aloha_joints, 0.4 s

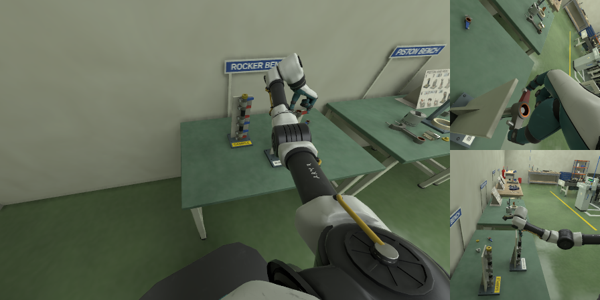R joints 70 32 40 -28 -105 61, 481 -633 327, -17 3 -99, -23 -97 1, 52, tips 15 1 125, 15 92 125, 7 45 63, -10 43 56, -22 41 51. Torso joints 340. Base. Head -26 44. Camera 86 -42 703, 62 -32 -72, -44 -90 2
[1.216, 0.562, 0.692, -0.491, -1.832, 1.072, 0.54, 0.015, 0.001, 0.125, 0.015, 0.092, 0.125, 0.007, 0.045, 0.063, -0.010, 0.043, 0.056, -0.022, 0.041, 0.051, 0.340, 0.000, 0.000, 0.000, -0.459, 0.762]

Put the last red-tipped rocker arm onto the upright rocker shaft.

[0.938, 0.650, 1.112, -0.240, -1.864, 1.238, 0.39, 0.015, 0.022, 0.125, 0.016, 0.072, 0.125, 0.007, 0.046, 0.062, -0.011, 0.042, 0.056, -0.021, 0.041, 0.051, 0.340, 0.000, 0.000, 0.000, -0.457, 0.762]
